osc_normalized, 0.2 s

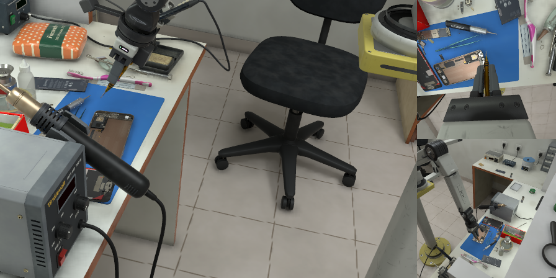R 600 -16 88, 37 -1 -93, -3 -100 0, 9. Camera 297 784 581, 11 -80 -59, -97 -21 11

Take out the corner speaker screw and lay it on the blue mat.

[0.048, 0.001, 0.028, 0.004, 0.210, -0.002, 0.99]
